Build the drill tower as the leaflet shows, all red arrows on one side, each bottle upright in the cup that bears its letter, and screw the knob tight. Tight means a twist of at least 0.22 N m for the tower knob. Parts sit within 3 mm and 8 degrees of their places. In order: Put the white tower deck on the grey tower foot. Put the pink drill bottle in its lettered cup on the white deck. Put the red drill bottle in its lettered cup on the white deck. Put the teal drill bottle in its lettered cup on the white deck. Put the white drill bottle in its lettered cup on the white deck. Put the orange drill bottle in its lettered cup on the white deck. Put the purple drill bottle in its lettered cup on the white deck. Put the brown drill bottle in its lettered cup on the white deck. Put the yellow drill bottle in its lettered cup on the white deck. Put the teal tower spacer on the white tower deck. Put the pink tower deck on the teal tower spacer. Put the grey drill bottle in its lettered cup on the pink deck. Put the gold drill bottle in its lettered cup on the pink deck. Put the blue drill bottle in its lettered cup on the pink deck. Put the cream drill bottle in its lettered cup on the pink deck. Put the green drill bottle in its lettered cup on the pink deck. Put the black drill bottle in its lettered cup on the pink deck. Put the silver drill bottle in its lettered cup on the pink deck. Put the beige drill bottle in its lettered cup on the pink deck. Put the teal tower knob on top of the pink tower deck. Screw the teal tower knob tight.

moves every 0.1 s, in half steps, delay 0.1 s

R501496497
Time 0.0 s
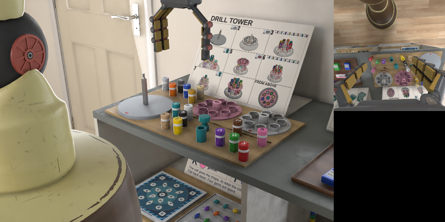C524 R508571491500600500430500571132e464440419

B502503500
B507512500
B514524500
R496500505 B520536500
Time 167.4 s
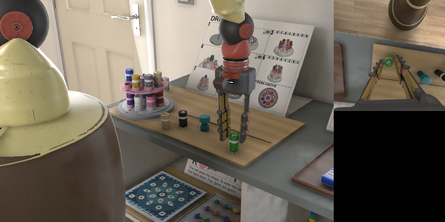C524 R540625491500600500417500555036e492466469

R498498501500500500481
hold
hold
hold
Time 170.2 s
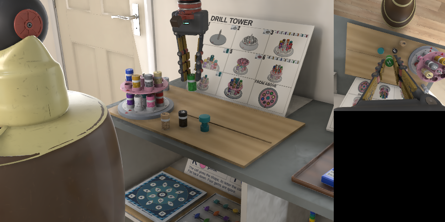C524 R514595535501600499411501546025e466451480

R440458604501494502500
R440476604501492502500
R439488602504492502500
R442496597504492502500
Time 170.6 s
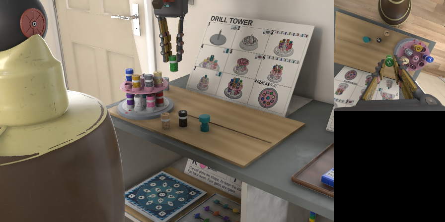C524 R501587557501600499409501541025e459450488

R447498586503494501500
R458502567501496502500
R470502549503496501500
R485502527
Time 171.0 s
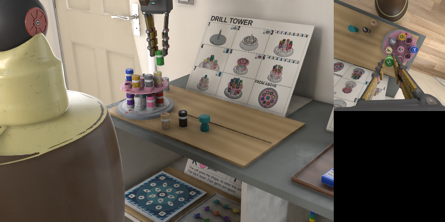C524 R491588574500600499407500538025e456454498

R492500510
R498498501
hold
hold
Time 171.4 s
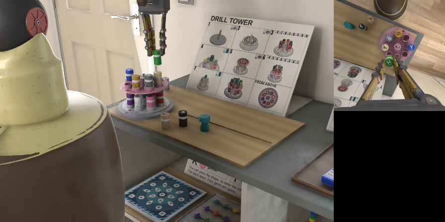C524 R490588577500600500407500537025e455456500

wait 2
R501496494
R503496493
hold
R501496497
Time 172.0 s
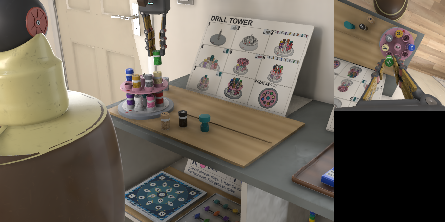C524 R490589576500600500407500537025e455456500

hold
hold
hold
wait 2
R499506496
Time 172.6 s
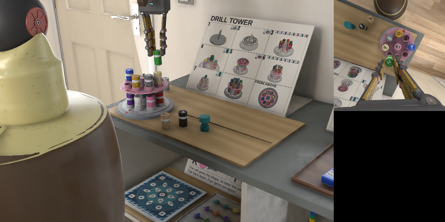C524 R490589576500600500407500537025e455456500

R499516496
R498532497
R499542498
R501548497
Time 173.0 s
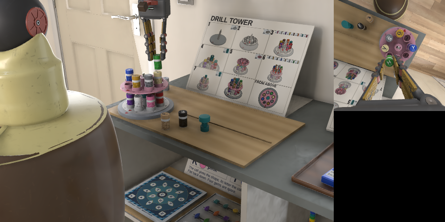C524 R490594576500600500407500537025e456457501

R501542497
R499532496
R499522496
R499510496
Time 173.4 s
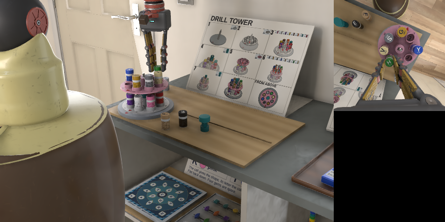C524 R490603576500600500407500537025e458462505

R499504496
R501502497
R501500497
hold
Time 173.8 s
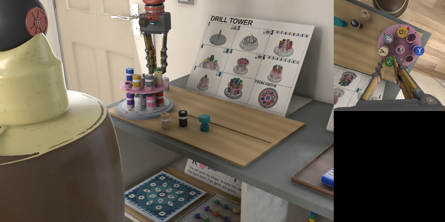C524 R490604576500600500407500537025e458463506

hold
R501500497500500500515
R501500497500500500511
hold
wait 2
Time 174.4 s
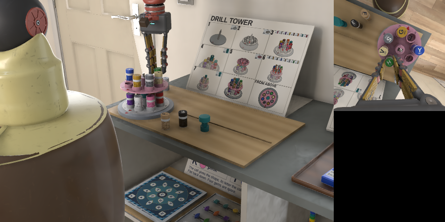C524 R490604576500600500407500537026e458463506

hold
hold
hold
hold
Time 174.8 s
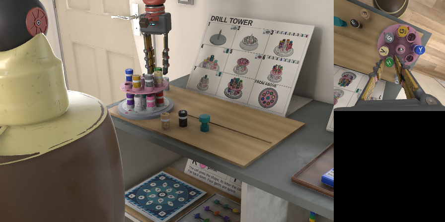C524 R490604576500600500407500537036e458463506

hold
R501490497
R499482496
R499466496
R501456494
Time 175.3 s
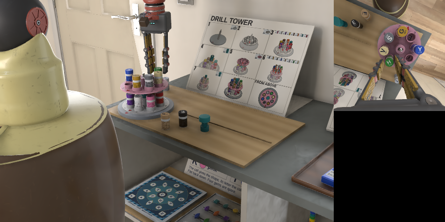C524 R490603576500600500407500537036e458462506

R504456488500498500500
R508470476500494500500
R519484456500488500500
R527492436500484500500
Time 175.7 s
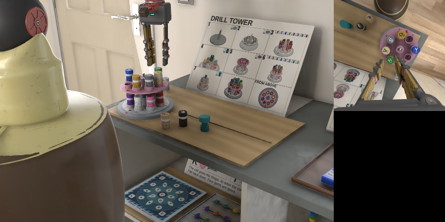C524 R490596574500600501406500535036e457458501

R534496414498478501500
R539496401500476500500
R542502394500474500500
R542510394499472498500
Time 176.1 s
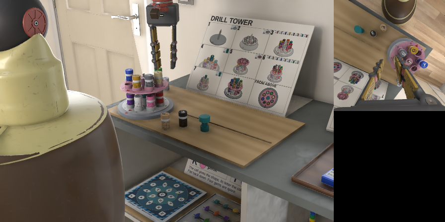C524 R497595558500600501402500521036e459454492

R539528404497474499500
R534548414497478499500
R527568433499484498500
R519576453499488498500
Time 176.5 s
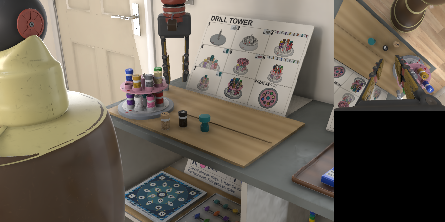C524 R505601539499600501400499503036e464453485

R508568473
R504554488
R501532494
R499514496500498500500
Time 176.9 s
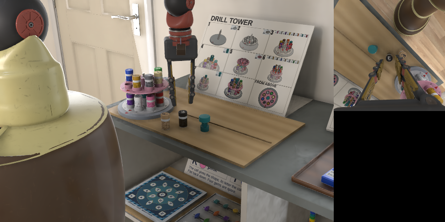C524 R508615533500600500400500498036e470460488

hold
hold
hold
R501506497
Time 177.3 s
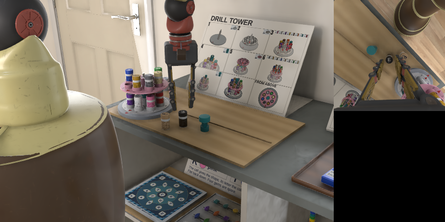C524 R508618532500600500400500497036e471461489

R499514496
R499526496
R499530498
R498526497
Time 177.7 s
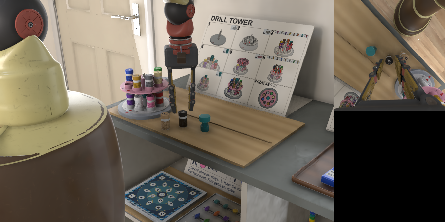C524 R508621532500600500400500497036e472463491

R499514496
R499504496
hold
hold
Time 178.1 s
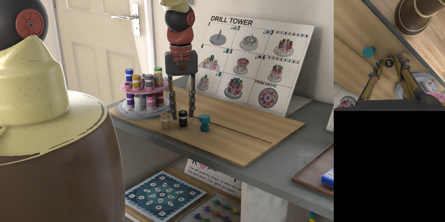C524 R508625532500600500400500497036e474466492

R501498497502500499481
hold
hold
R499496498
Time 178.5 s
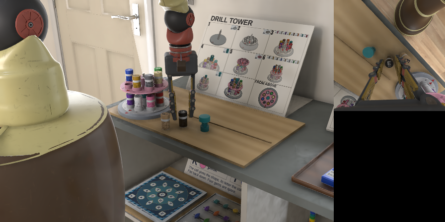C524 R508625532500600500400500497036e474466492

hold
hold
hold
hold
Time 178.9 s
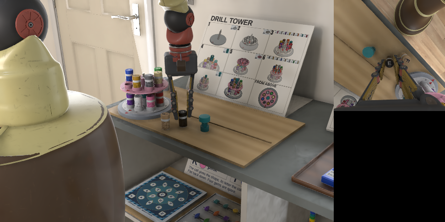C524 R508625532500600500400500497025e474466492

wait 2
R501490497
R501480497
R501460497
R501442497
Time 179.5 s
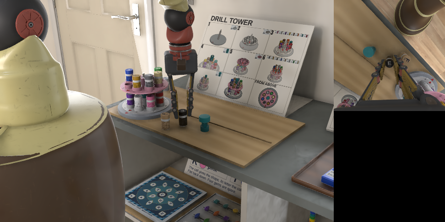C524 R508624532500600500400500497025e473465492

R497424499
R493414504
R482410512
R468410524498498501500
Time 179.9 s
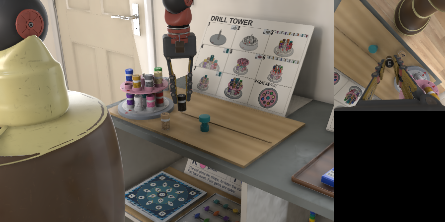C524 R507610533501600501400501497025e467456485

R449414539498496501500
R434420552498494501500
R419438562499492503500
R413458568501492502500
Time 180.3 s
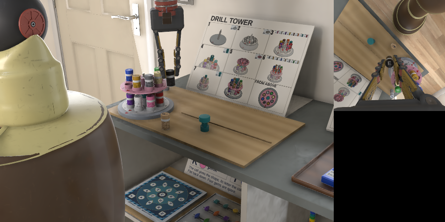C524 R498593540501600500400501495025e456447481

R410480571501492502500
R412492569501492502500
R417498563501492502500
R426500558501494502500
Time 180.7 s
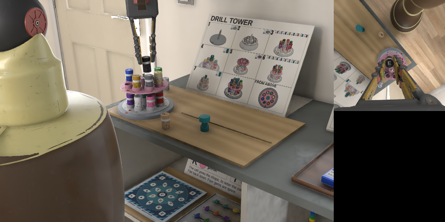C524 R480587555501600499401501489025e448446485

R440502543501496502500
R457504529502496503500
R477504516
R489502505
